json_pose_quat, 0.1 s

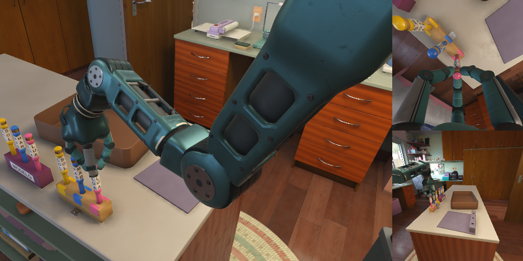R 492 -172 165, -1 0 -100, -100 -6 1, 12, tips 0 -15 152, 12 7 152, -12 7 152. Base. Camera 158 244 614, 20 -80 -56, -96 -28 6
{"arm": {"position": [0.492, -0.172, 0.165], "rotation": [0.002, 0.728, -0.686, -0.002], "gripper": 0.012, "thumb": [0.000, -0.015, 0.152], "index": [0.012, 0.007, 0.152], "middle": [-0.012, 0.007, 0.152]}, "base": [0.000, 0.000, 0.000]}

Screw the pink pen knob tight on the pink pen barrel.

{"arm": {"position": [0.493, -0.171, 0.166], "rotation": [-0.002, 0.618, -0.786, 0.001], "gripper": 0.000, "thumb": [0.000, -0.006, 0.148], "index": [0.000, -0.001, 0.146], "middle": [-0.001, 0.000, 0.146]}}
